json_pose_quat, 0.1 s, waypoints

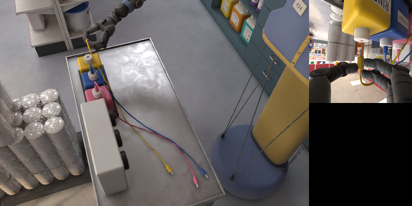R 887 -582 253, 86 44 -26, -46 89 -1, 7, tips 0 -17 158, 15 14 161, -15 11 160. Camera 995 572 1275, -22 -54 -81, -92 38 0
{"arm": {"position": [0.887, -0.582, 0.253], "rotation": [0.594, -0.189, 0.769, 0.140], "gripper": 0.007, "thumb": [0.000, -0.017, 0.158], "index": [0.015, 0.014, 0.161], "middle": [-0.015, 0.011, 0.160]}}

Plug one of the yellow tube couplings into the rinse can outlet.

{"arm": {"position": [0.899, -0.576, 0.247], "rotation": [0.614, -0.172, 0.758, 0.141], "gripper": 0.000, "thumb": [0.000, 0.007, 0.142], "index": [0.015, -0.008, 0.148], "middle": [-0.015, -0.008, 0.148]}}
